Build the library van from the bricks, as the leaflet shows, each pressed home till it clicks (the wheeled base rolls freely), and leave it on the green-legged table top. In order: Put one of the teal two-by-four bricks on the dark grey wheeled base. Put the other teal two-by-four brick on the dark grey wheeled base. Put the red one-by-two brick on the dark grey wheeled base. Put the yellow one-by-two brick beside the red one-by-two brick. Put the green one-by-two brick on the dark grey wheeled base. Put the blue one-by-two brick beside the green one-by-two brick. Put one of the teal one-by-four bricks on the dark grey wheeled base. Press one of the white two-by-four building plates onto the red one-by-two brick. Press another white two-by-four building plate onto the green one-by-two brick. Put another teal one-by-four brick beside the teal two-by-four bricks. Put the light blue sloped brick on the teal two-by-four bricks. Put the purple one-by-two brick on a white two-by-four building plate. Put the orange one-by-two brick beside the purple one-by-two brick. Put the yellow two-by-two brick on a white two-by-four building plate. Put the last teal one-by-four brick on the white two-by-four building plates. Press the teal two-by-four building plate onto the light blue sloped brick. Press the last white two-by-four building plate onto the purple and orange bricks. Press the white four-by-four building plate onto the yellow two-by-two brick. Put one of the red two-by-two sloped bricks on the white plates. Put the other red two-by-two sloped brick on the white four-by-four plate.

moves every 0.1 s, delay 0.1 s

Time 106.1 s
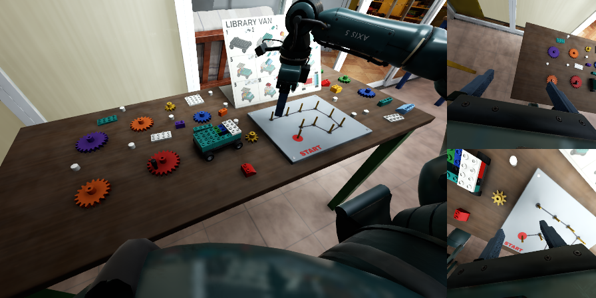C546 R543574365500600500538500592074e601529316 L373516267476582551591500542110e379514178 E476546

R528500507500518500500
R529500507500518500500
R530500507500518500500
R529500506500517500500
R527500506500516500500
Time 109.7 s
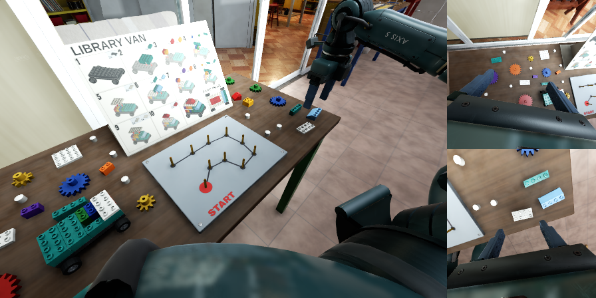C546 R568574371500600500580500561074e608531309 L373516267476582551591500542110e379514178 E476546

hold
E513500
E539500
E570500
E591500
E592500
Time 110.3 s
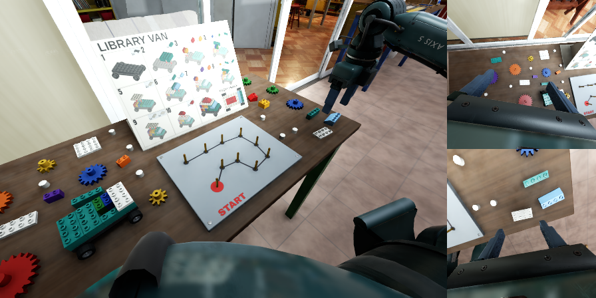C546 R593574357500600500589500545074e621531288 L382516290486582555597500524110e372514201 E486546

E570500
hold
hold
hold
hold
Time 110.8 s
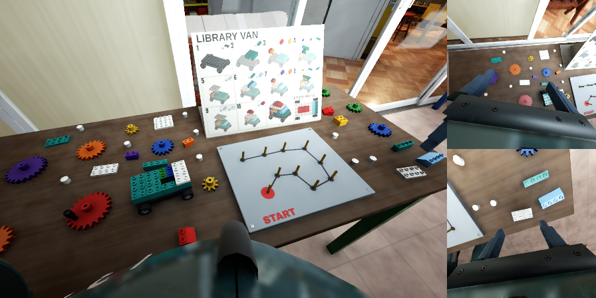C546 R626574324500600500598500517074e632531250 L404516321503582556600500495110e369514239 E503546

hold
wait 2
R502509499
R503518498
R502523498
R501523499
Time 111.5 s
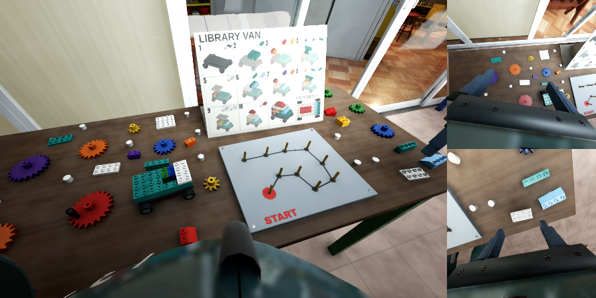C546 R627579323500600500599500517074e633533249 L404516322503582556600500495110e369514240 E504546

R501520499500501500500
R501515499
R500509500
R500505500
R500502501
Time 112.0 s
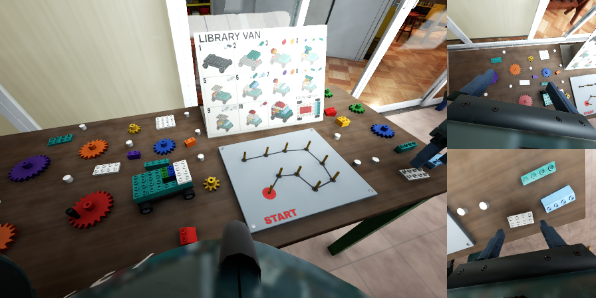C546 R627587323500600500599500516074e633534248 L404516322503582556600500495110e369514240 E504546

hold
hold
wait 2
R499513500
R498525501500499500500
R499525501
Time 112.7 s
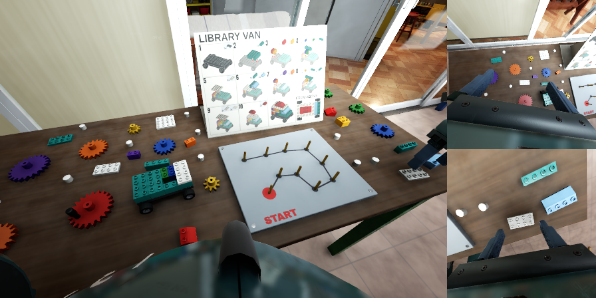C546 R627591323500600500599500516074e633535248 L404516322503582556600500495110e369514240 E504546

R500518501
R500511500
R500506500
R500503500
hold
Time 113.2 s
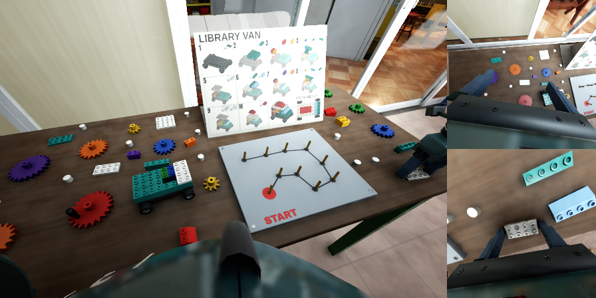C546 R626599323500600500599500517074e633536249 L404516322503582556600500495110e369514240 E504546

hold
R500500500500500500478
hold
hold
hold
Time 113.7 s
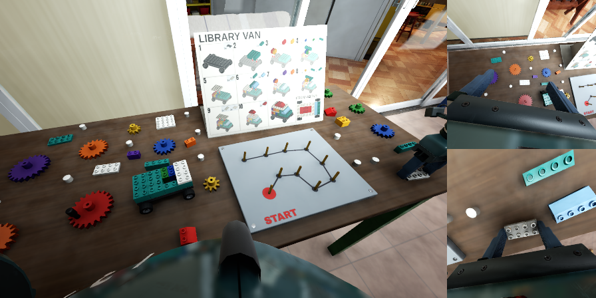C546 R626599323500600500599500517063e633536249 L404516322503582556600500495110e369514240 E504546

hold
hold
R500490500
R499479500500499500500
R492469499500495500500
R483464498500490500500
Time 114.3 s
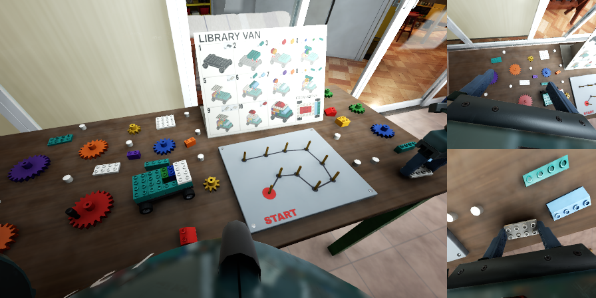C546 R626593323500600500598500518063e633535248 L404516322503582556600500495110e369514240 E504546

R470465498500486500500
R459471497500484500500
R451483497500483500500e497490509
R447493497500483500500e496492514
R445499497500483500500e495495517
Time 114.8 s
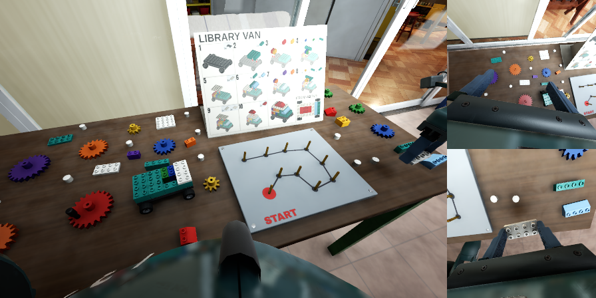C546 R606578322501600500589499545063e632531252 L404516322503582556600500495110e369514240 E504546

R445501496499483501500
R445500497499483501500
R445500497500483500500
R445501496500483500500
R445500496500483501500e483493532
